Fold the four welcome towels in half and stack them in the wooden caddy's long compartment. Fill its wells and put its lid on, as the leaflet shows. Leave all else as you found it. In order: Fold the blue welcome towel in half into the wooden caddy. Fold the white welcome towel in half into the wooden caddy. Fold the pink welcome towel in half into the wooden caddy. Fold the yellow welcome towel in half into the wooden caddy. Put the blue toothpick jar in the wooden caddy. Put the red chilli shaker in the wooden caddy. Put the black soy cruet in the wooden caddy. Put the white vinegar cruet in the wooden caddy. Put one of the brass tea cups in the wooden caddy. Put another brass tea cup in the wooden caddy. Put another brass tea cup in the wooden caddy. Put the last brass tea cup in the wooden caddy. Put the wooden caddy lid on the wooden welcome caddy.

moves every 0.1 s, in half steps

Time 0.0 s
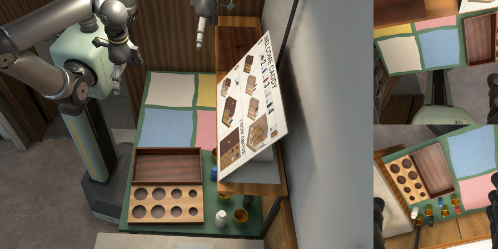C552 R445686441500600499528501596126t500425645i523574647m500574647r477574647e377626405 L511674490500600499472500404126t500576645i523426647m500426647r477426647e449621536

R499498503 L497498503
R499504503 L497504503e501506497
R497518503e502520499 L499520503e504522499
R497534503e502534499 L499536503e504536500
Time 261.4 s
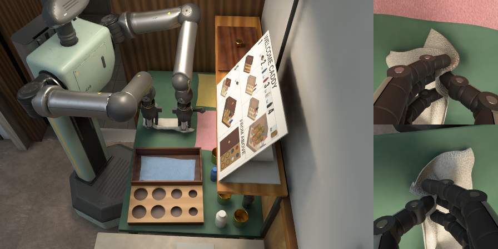C552 R451804487500600510504490599000t500489643i523494642m500507648r477498644e441694417 L492804486500600510496510401000t500514643i523508643m500496648r477507643e496690539

R495510470492500501500 L496510474493500498500
R496508472494500500500 L496508472494500500500
R496508472496500500500 L495506470494500500500
R496508472496500500500 L495506470494500500500
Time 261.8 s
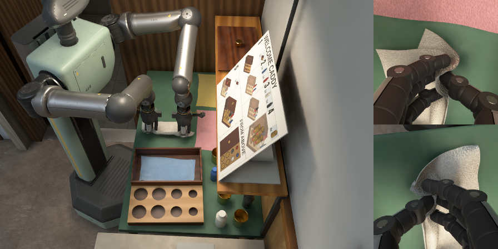C552 R451806481500600505504495600000t500489643i523494642m500507648r477498644e441694416 L492806479500600505496505400000t500514643i523508643m500496648r477507643e496693537

R495506470496500500500 L496506472
R495506470496500500500 L496506472496500500500
R497506469496500501500 L497506469496500500500
R495504470496500501500e493494488 L497504469496498500500
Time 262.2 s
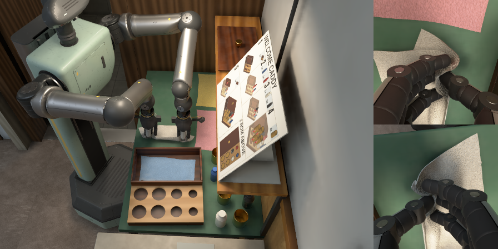C552 R451808474499600502504498600000t500489643i523494642m500507648r477498644e440695413 L492808473500600502496502400000t500514643i523508643m500496648r477507643e496695533

R496502472496500500500 L496502472496498501500
R496502478 L495502476496500501500
R497502482498500501500 L497500482
R497500486498500501500 L498500488
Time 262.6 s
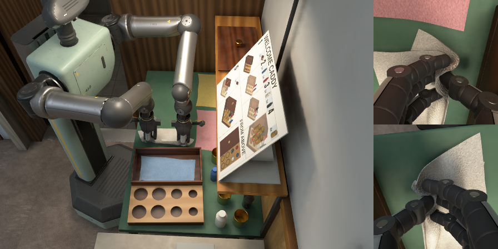C552 R450809470499600500504500600000t500489643i523494642m500507648r477498644e439693410 L492808468500600500496500400000t500514643i523508643m500496648r477507643e496696530

L498498494
hold
hold
hold
Lt500489495i500498500m500510494r500499500
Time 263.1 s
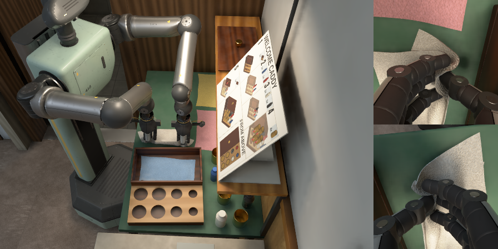C552 R450808469499600500504500600000t500489643i523494642m500507648r477498644e438693410 L492808468500600500496500400000t500514643i523508643m500496648r477507643e496696530

Lt500496498i500489502m500500497r500489502
Lt500504501i500478504m500489498r500481503
Lt500507502i500477504m500486499r500481503
Lt500509502i500482502m500486499r500482502
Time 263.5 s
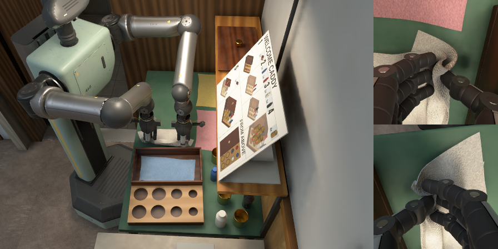C552 R450808469499600500504500600000t500489643i523494642m500507648r477498644e438693410 L492808468500600500496500400012t500516644i523488646m500486646r477490646e496696530

Lt500506501m500492500
hold
Lt500501500
hold
hold
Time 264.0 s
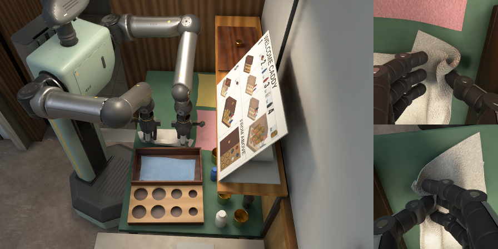C552 R450808469499600500504500600000t500489643i523494642m500507648r477498644e439693410 L492808468500600500496500400022t500521645i523482646m500481646r477481646e496696530

L498492501t500504500i500495500m500496500r500496500
L498484501t500508500i500492500m500492500r500492500
L497474503t500511500i500489500m500489500r500489500
L498468505t500512500i500488500m500488500r500488500
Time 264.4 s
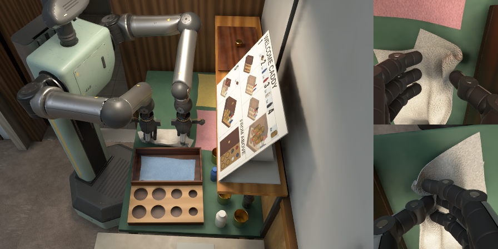C552 R450808469499600500504500600000t500489643i523494642m500507648r477498644e439693410 L492804468500600500496500400037t500528645i523473646m500473646r477473646e496695531

L498466507t500511500i500489500m500489500r500489500e496476508
L497470510502500499500r500493500
L497484514508502499500
L498494518515500499500
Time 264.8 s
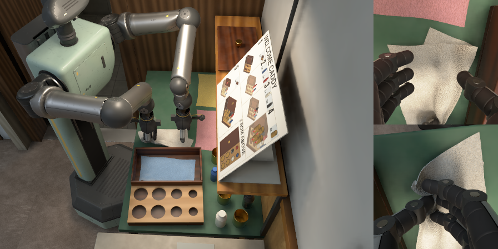C552 R450808469499600500504500600000t500489643i523494642m500507648r477498644e439693410 L492800471500600504496504400054t500536645i523465646m500465646r477465646e495690532

L497498527519500499500
L496498536519500499500
L495498543521500499500
L494500545521500499500
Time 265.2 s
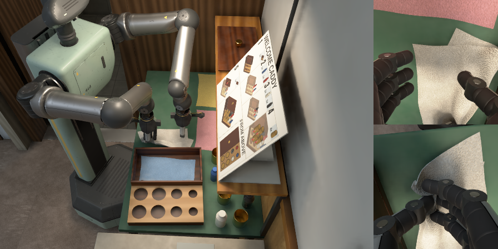C552 R450808469499600500504500600000t500489643i523494642m500507648r477498644e439693410 L491800479500598519496519402055t500537645i523464646m500464646r477465646e494689528

L495500543521502499500
L496500540521502499500
L494498536521500499500
L493500528520500497500
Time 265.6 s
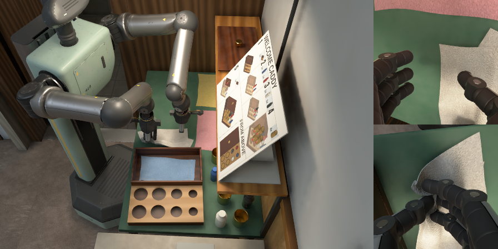C552 R450808469499600500504500600000t500489643i523494642m500507648r477498644e439693410 L490800488501594533496533406055t500537645i523464646m500464646r477465646e492688523

L494508519518500497500e486504458
L493516511516500498500e482504453
L496522506513500500500e482508453
L497528503511500500500e486516458
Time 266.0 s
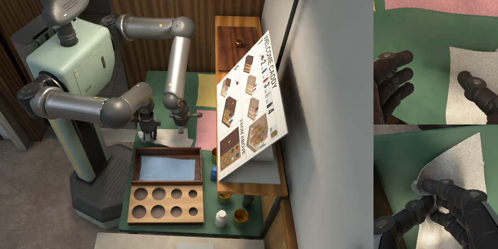C552 R450808469499600500504500600000t500489643i523494642m500507648r477498644e439693410 L490804490502590544496544410055t500537645i523464646m500464646r477465646e489689514

L497526503508500499500
L497518503
L498508501502500499500
hold
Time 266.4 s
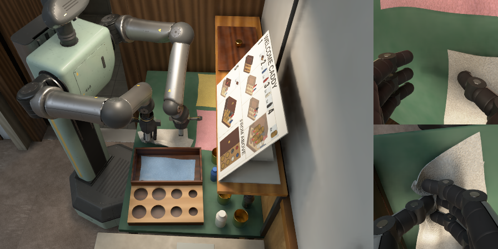C552 R450808469499600500504500600000t500489643i523494642m500507648r477498644e439693410 L490807490502588547496547412055t500537645i523464646m500464646r477465646e488692510

hold
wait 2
L498500501
L498502501
hold
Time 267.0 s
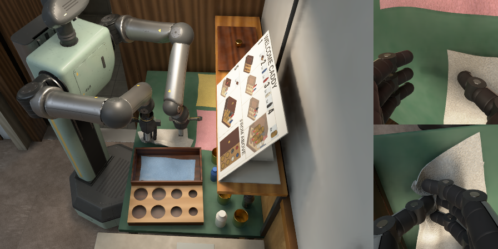C552 R450808469499600500504500600000t500489643i523494642m500507648r477498644e439693410 L490808490502588547496547412055t500537645i523464646m500464646r477465646e488693510

L498502501
hold
L496502501
hold
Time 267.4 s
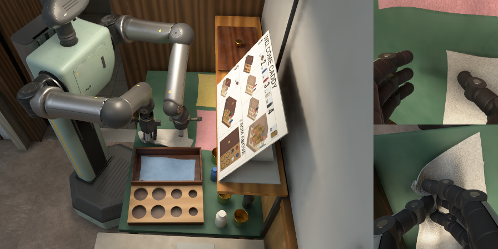C552 R450808469499600500504500600000t500489643i523494642m500507648r477498644e439693410 L490808490502588547496547412055t500537645i523464646m500464646r477465646e488693510

L498500501
hold
Lt500501500
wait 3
L498500501t500502500
Lt500502501
L498502501
hold
Lt500503501
hold
L499500503
Lt500504500
hold
Lt500504500
hold
